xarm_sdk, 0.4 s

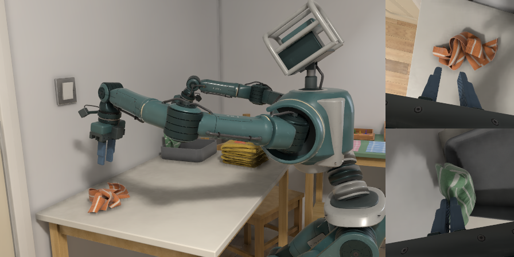R 686 -293 938, 46 0 -89, -89 2 -46, 4. L 579 365 940, 20 1 -98, 0 -100 -1, 29. Base. Camera -162 1244 1237, 44 -88 -19, -90 -44 -4
right.set_servo_cartesian([685.7, -293.1, 938.4, -152.4, 0.3, -90.9])
right.set_gripper_position(31)
left.set_servo_cartesian([579.1, 364.8, 940.1, -179.4, -11.3, 0.0])
left.set_gripper_position(227)
base.move(0.0, 0.0, 0.0)

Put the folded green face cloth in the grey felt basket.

right.set_servo_cartesian([683.3, -292.6, 906.6, -152.4, 0.3, -91.1])
right.set_gripper_position(0)
left.set_servo_cartesian([579.2, 364.8, 940.0, -179.3, -11.3, 0.0])
